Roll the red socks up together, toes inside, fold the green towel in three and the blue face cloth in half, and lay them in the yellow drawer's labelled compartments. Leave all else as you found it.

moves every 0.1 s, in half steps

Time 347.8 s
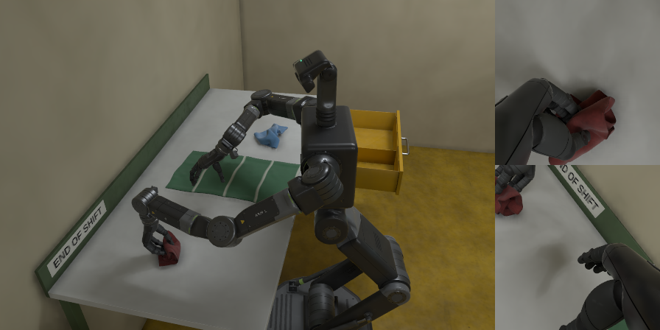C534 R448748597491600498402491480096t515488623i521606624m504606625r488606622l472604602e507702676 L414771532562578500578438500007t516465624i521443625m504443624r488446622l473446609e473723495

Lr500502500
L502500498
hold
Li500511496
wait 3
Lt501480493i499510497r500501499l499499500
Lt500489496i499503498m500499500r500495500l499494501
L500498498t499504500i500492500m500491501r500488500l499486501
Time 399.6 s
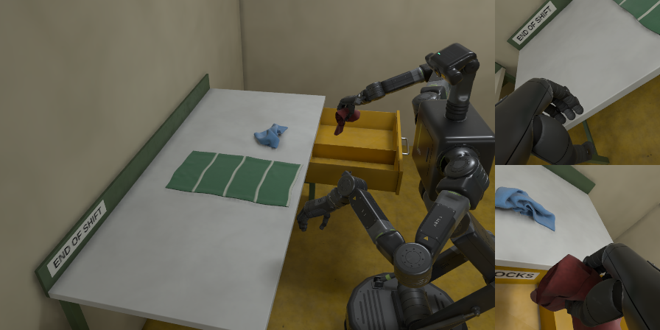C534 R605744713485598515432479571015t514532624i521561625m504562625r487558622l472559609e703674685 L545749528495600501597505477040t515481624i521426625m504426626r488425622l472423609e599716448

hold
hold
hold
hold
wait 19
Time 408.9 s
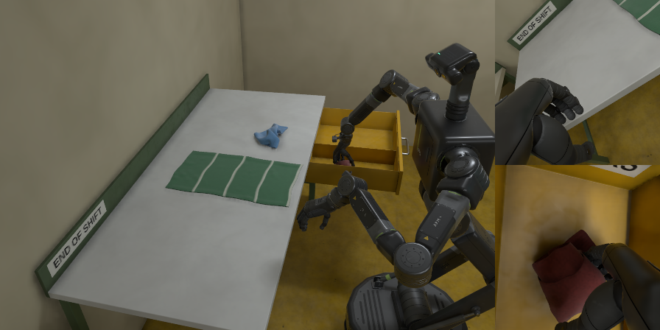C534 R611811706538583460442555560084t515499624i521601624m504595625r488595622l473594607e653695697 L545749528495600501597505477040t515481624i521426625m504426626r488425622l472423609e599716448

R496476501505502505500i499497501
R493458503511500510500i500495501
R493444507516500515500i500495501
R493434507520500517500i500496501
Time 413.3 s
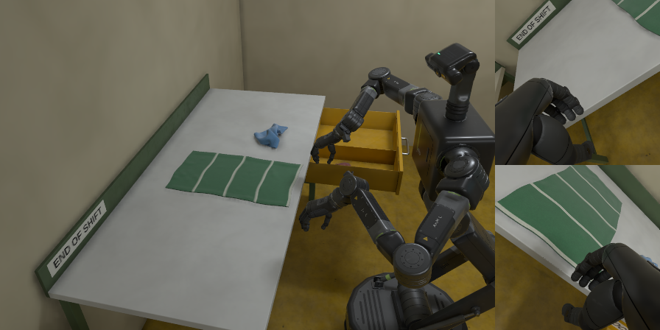C534 R568755632500600500402500519033t515523624i521571625m504571625r488572622l473574609e635691694 L547750530495600501597505477037t515480624i521427625m504427625r488427622l472425609e599716449

R493502392501478504500 L543516523t499500500i500499500m500501500
R495502390499478506500 L545516523t500493499i500504500m500503500
R497502394499478504500e415514450 L545516523t500502500i500501500m500501500
R499500405499480504500e423510447 L541514523t501494499i500503499
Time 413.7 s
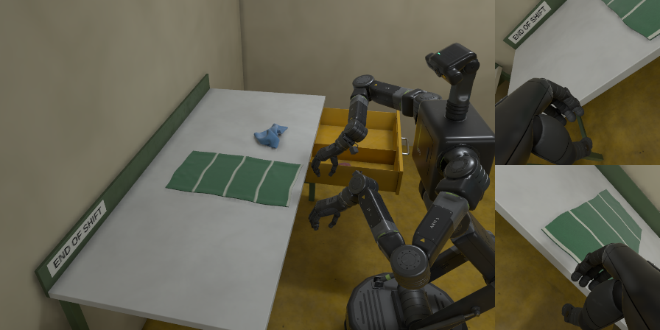C534 R567755610496600500400496503033t515523624i521571625m504571625r488572622l473574609e617695684 L556754534495600501597505477030t515474624i521430625m504430625r488429622l472427609e599720451

R498500425499484504500 L532510517t500503501i500499500
R500500449500490502500 L521506509
R500498476 L513502506i500499501
L506500503
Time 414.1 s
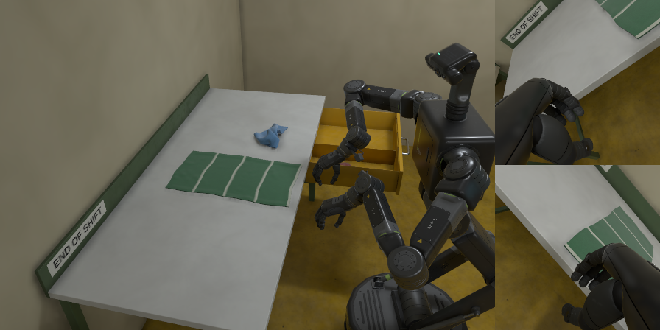C534 R567756598495600500400495495033t515523624i521571625m504571625r488572622l473574609e607697677 L561756537495600501597505477033t515477625i521429625m504429625r488429622l472427609e598723453

hold
hold
hold
hold
R504498501 L502498500
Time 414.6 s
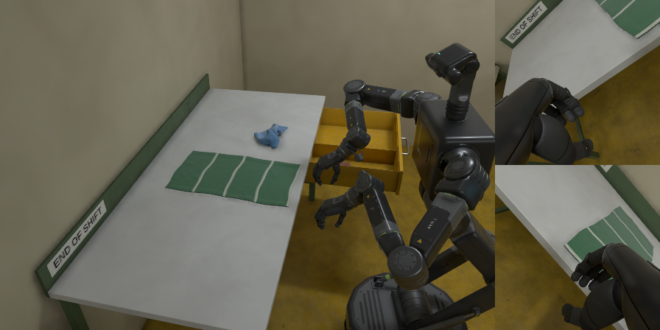C534 R567756599495600500400495495033t515523624i521571625m504571625r488572622l473574609e608697677 L561756537495600501597505477033t515477625i521429625m504429625r488429622l472427609e598723453

hold
hold
L502498500
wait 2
B503498498
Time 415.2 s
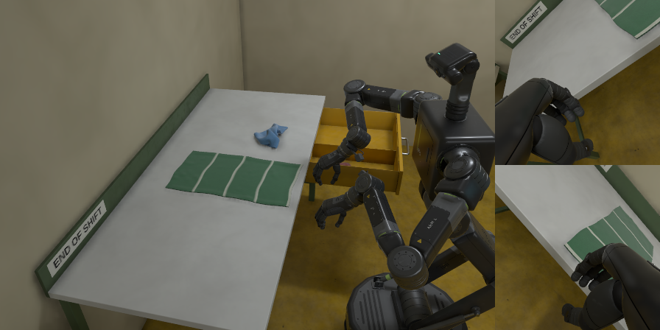C534 R567756599495600500400495495033t515523624i521571625m504571625r488572622l473574609e608697677 L561756537495600501597505477033t515477625i521429625m504429625r488429622l472427609e598723453

B510491492
B520482485
B530472478
B538465472
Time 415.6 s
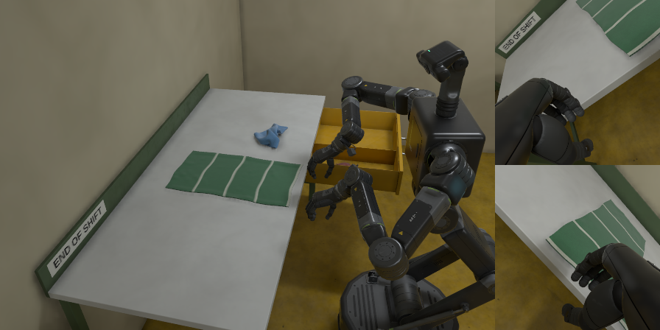C534 R561755612495600501400495500033t515523624i521571625m504571625r488572622l473574609e606697687 L552756552495600502596506472033t515477625i521429625m504429625r488429622l472427609e587723464

B543460467
B545458465
B543460467
B540463470
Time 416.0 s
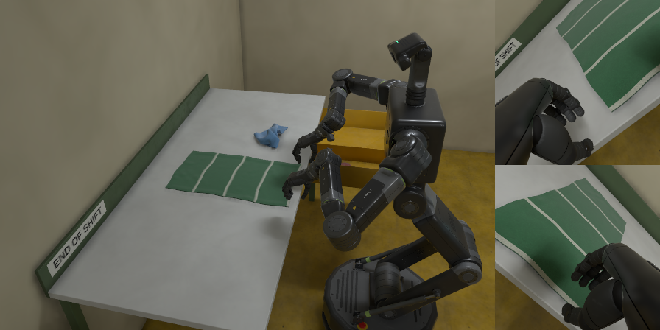C534 R549756643495600501401495511033t515523624i521571625m504571625r488572622l473574609e602697711 L534756583495600502593505463033t515477625i521429625m504429625r488429622l472427609e561723491

R505496497 B533469474
B525477481
B515487488
hold
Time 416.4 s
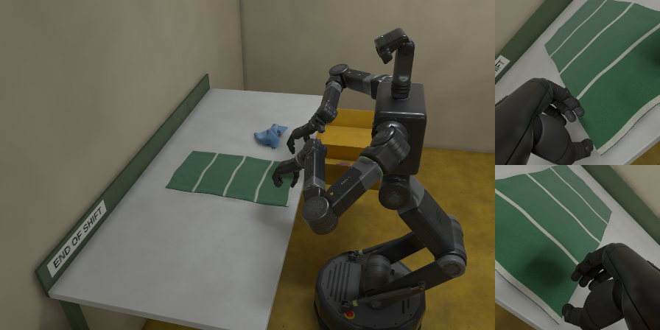C534 R545756659495600501401495516033t515523624i521571625m504571625r488572622l473574609e601697726 L527756599496600502591505458033t515477625i521429625m504429625r488429622l472427609e547723508

hold
hold
hold
hold
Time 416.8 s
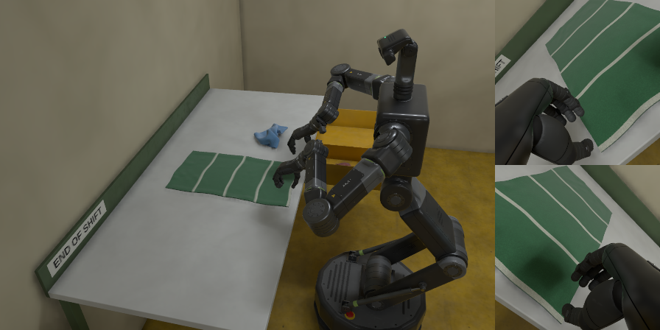C534 R545755657495600501401495515033t515523624i521571625m504571625r488572622l473574609e601697726 L528756598495600502591505458033t515477625i521429625m504429625r488429622l472427609e547723508

hold
hold
hold
hold
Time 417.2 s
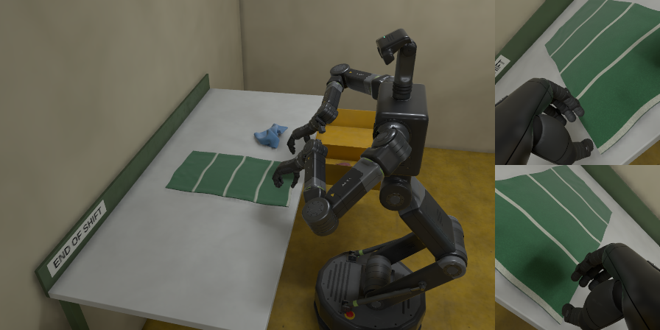C534 R545756657495600501401495516033t515523624i521571625m504571625r488572622l473574609e601697726 L527756598495600502591505458033t515477625i521429625m504429625r488429622l472427609e547723509

R500512502 L500512502
R497528506 L499528506
R496552510 L498552510
R496566512 L496566512
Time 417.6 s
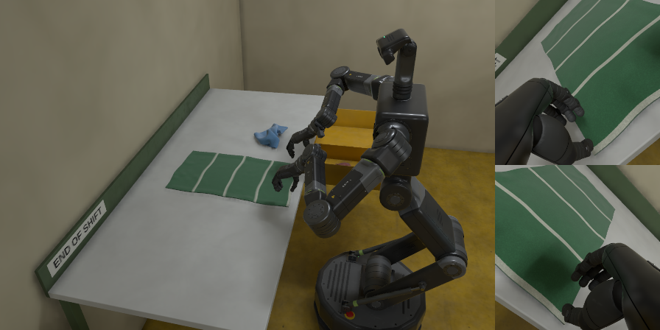C534 R544763658495600501401495515033t515523624i521571625m504571625r488572622l473574609e602700726 L527763600496600502591505458033t515477625i521429625m504429625r488429622l472427609e548726509

R496574512e509534497 L496572510500502500500
R497568508e505530495 L497566508
R500548502e501522494 L500550502
R500530500 L502532500
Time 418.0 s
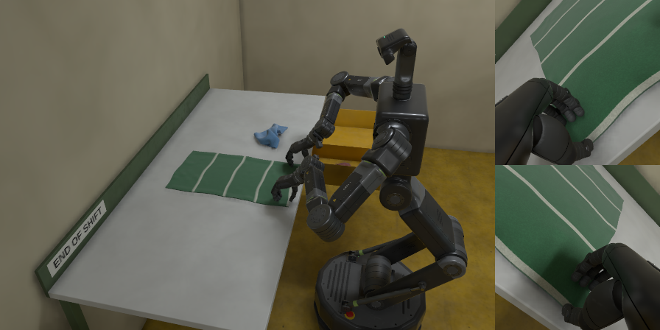C534 R544776660495600501401495515033t515523624i521571625m504571625r488572622l473574609e603706725 L526776601496600502590505457033t515477625i521429625m504429625r488429622l472427609e552731510

R500512500
L500502500
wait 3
R500500500t500499501
R500502500 L500502498
R502504500t500504500i500496500m500495500r500494500l500495500 L500504498t500494500i500505500m500504501r500505500l500505500
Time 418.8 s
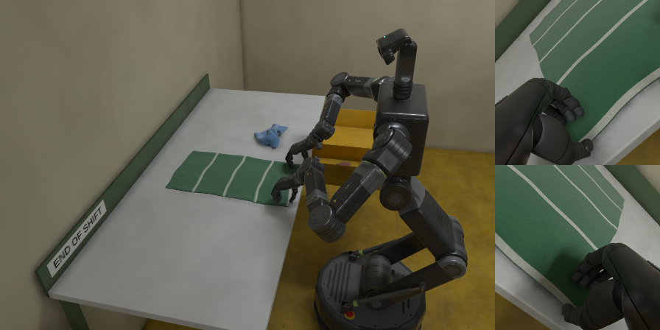C534 R544777660495600501401495516033t515523624i521571625m504571625r488572622l473574609e603707725 L526777601496600502590505457032t515477625i521429625m504430625r488429622l472427609e552731510

Rt500505500 Lm500504500
R500504500t500505500i500495500m500495500r500494500 L500504500i500506500m500505500r500505500l501505500
R500504500t500504500i500495500m500495500r500494500l500495500 L500506500t500495500i500506500m500505500r500505500l501506500
Rt500504500i500495500m500495500r500494500l500495500 Lt500496500i500506500m500505500r500505500l500506500
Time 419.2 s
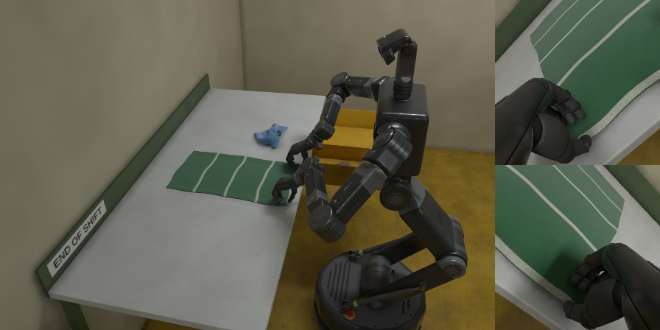C534 R544777660495600501401495515023t515528624i521566625m504566625r488565622l472568609e603708725 L526777601495600502590505457021t515471624i521435626m504434625r488435622l473433609e552732510

R502506500t500504500i500495500m500495500r500494500l500495500 Lt500496500i500507500m500505500r500505500l500506500
Rt500504500i500495500m500495500r500494499l500495500 Lt500496500i500507500m500505500r500505500l500506500
Rt500504500i500495500m500495500r500494499l500494500 Lt500496500i500507499m500505500r500505500l500506500
Rt500504500i500494500m500495500r500494500l500494500 Lt500496500i500508499m500505500r500505500l500506500
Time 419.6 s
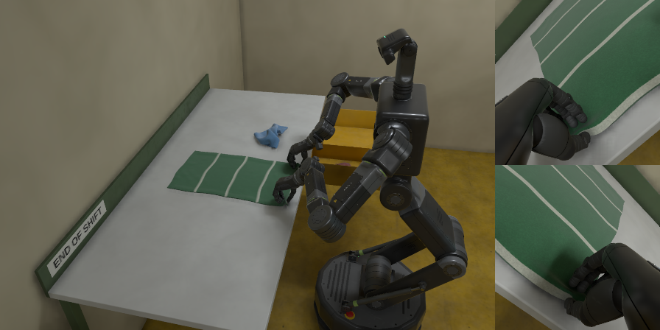C534 R543777660494600501401494515013t515532624i521561626m504560625r488557622l472562609e603708725 L526777601495600503590506457011t515466624i521441626m504440625r488441622l472441610e552732510

R502504500t500504500i500494500m500495500r500495500l500494500 Lt500495500i500508499m500505500r500506500l500506500
Rt500504500i500494500m500495500r500495500l500494500 Lt500496500m500505500r500506500l500506500
R502506500t500504500i500493500m500495500r500494500l500494500 Lt500495500i500507499m500505500r500506500l500506500
Rt500505500i500493499m500495500r500495500l500494500 Lt500494500i499502499m499505500r500506500l500505500
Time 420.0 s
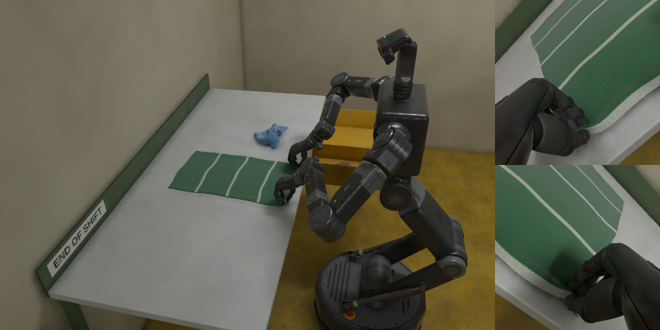C534 R543777660494600501401494515005t515535625i521556627m504555626r488551622l472554610e603708725 L526777601495600503590506457003t515463625i522446626m505445626r488448622l472448610e552732510

Rt500506500i500492498m500494500r500496500l501495500 Lt500496499m499506499r500505500
Rt500502499i500496498m500494499 Lt500498499m500506499
Ri500496499m500496499 Lt500492497i500506498m501502498
R502506502t500513496i499491497m500496498 Lt501484495i499511497m501503498
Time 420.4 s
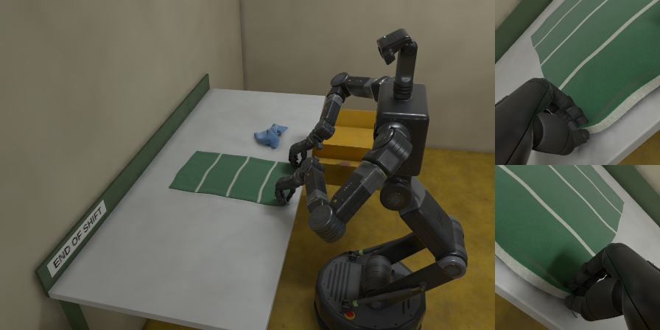C534 R543777660494600501401494515003t515535625i521554626m504551626r488548622l473549610e603708725 L526777601495600503590506457001t515463625i521445626m504448626r488453622l472451610e552732510

Rt501522493i499487496m500495497 L502506498t502476491i499514495m500505497
Rt502528490i499485494m500494496 Lt502475490i499515494m500506497
R504506503 Li499515494
hold
Rm501493497
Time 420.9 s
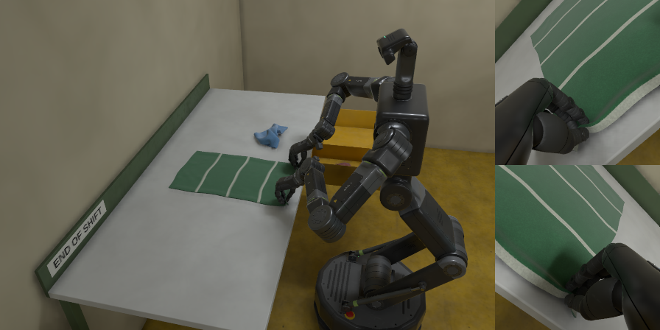C534 R543777660494600501401494515001t516536625i523553626m503552626r488548622l473549610e603708725 L526777601495600503590506457000t515461625i522446626m504448625r488453622l472451610e552732510

hold
hold
R500490502498502498500 L498490500
R497470504499502496500 L496470501498500498500
R491440503499502496500 L489438504497500495500
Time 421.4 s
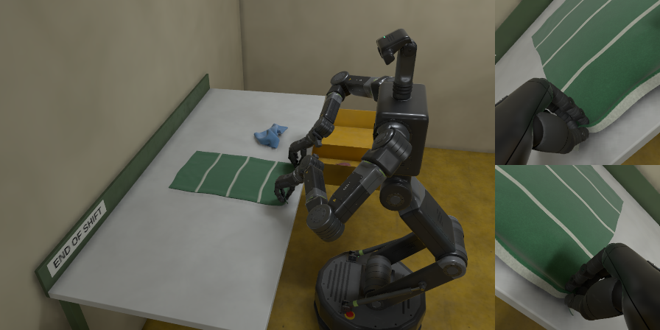C534 R543773660496600500401496516001t516536625i523553626m503552626r488548622l473549610e603706725 L525773601496600502590504457000t515460625i522446626m504448625r488453622l472451610e551731510

R488414502499500494500 L487414508497500493500
R485396504499500492500e487434506 L484396510497500493500
R485388504500500490500e485426504 L485390508495500491500
R485390504498500488500 L485390506494500489500
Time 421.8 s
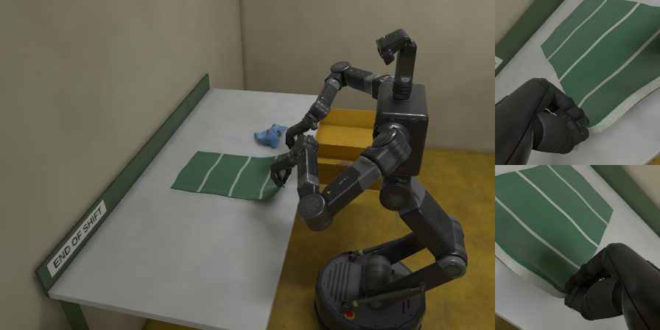C534 R540752661502600500401502517001t516536625i523553626m503552626r488547622l473549610e601694727 L522752603502600499590498457000t515460625i522446626m504448625r488453622l472451610e544724515

R483396505498500486500 L483394507494500487500e456444538
R474426508499500484500 L474426510492500487500
R462460510497500483500 L464460512492500485500
R451508515497500483500 L451508515492500485500
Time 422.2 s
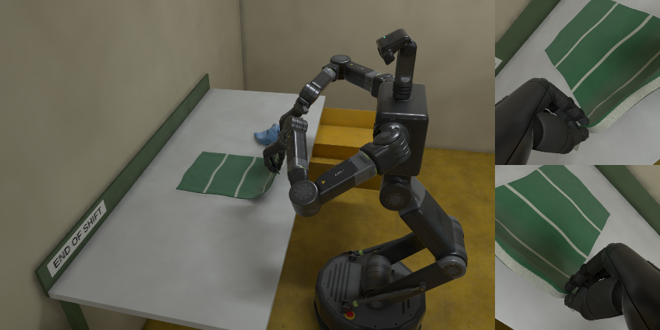C534 R534740663514599498402514517001t516536625i523552626m503552626r488547622l473549610e598685725 L516739605512599494590486458000t515460625i522446626m504448625r488453622l472451610e536715522

R445538518498500486500 L445540518494500487500
R455546513498500489500 L455548515495500491500
R468534509499500494500 L470534509497500493500
R487516504 L487516504
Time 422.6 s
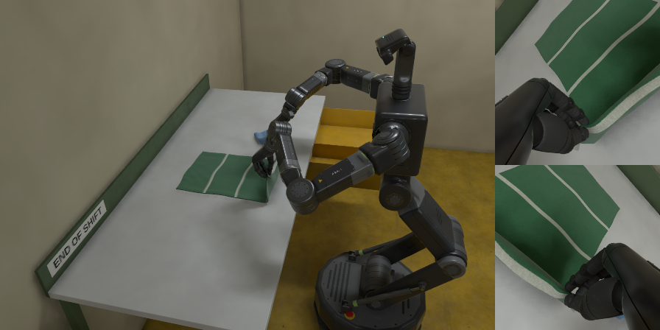C534 R525748665521598497404522516001t516536625i523552626m503551626r488547622l473549610e593689722 L508748608520598491588478458000t515460625i522446626m504448625r488453622l472451610e535716527

hold
hold
hold
hold
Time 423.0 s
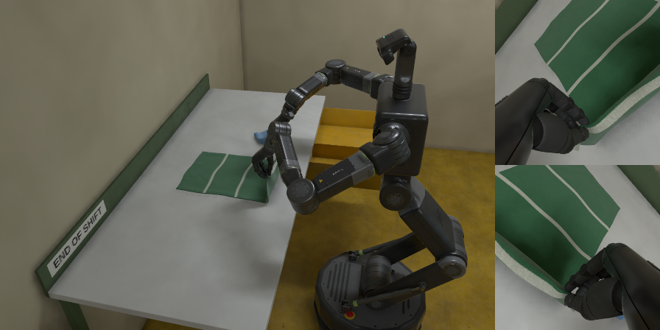C534 R525748665521598497404521516001t516536625i523552626m503551626r488547622l473549610e593689722 L507748608519598491588479458000t515460625i522446626m504448625r488453622l472451610e535717527

hold
hold
B501500500
B507500500
R500498500 B519500500
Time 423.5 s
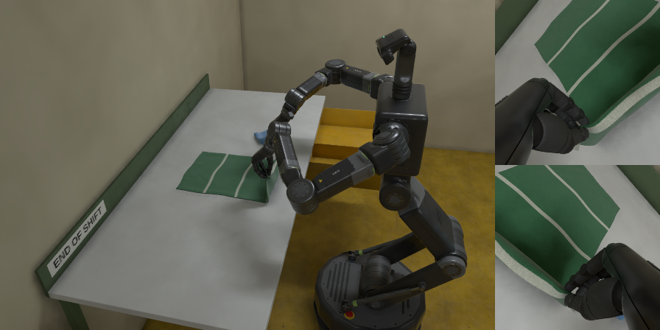C534 R525748665521598497404521516001t516536625i523552626m503551626r488547622l473549610e592689722 L507748608519598491588479458000t515460625i522446626m504448625r488453622l472451610e534717527

B532500500
B543500501
B549500501
B552500500
